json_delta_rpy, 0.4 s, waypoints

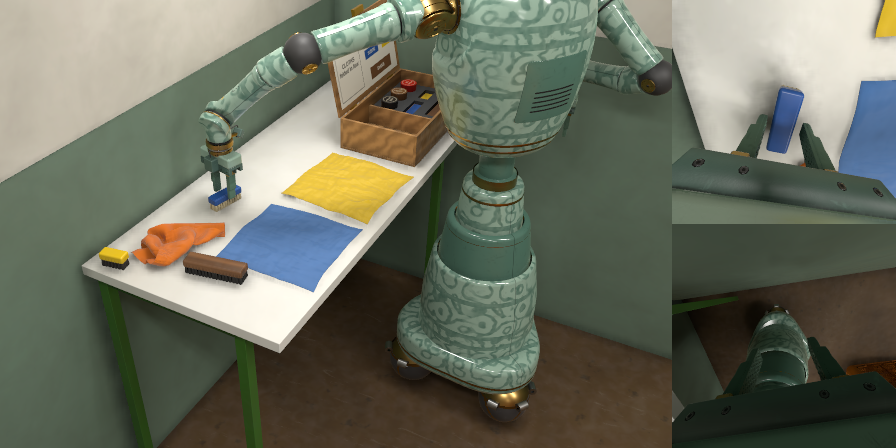R 106 -291 32, 0 0 -100, -77 -64 0, 64. L 215 729 44, 0 1 -100, -92 -38 0, 46. Base. Camera -1387 1198 1075, 73 -37 -57, -45 -89 0

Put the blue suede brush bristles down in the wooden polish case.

{"right": {"position": {"x": 0.1, "y": -0.2, "z": -0.1}}, "left": {"position": {"x": -0.5, "y": 0.6, "z": -5.7}, "rotation": {"roll": 0.1, "pitch": 0.0, "yaw": 0.0}}}
